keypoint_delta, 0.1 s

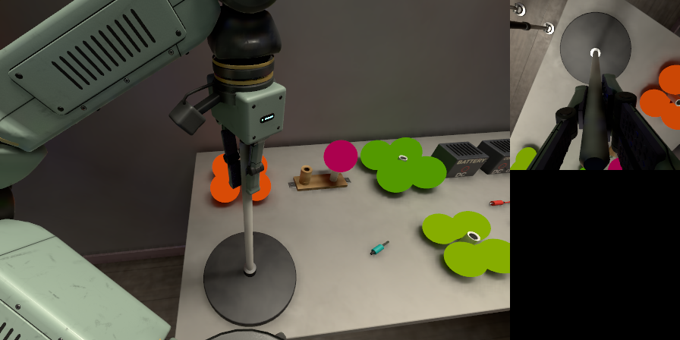R -11 244 252, 0 100 -1, -58 1 81, 14. Base. Head -6 42. Camera 566, 0 67 74, 100 0 0

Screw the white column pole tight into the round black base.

R498499500497500504503500497 B500500500
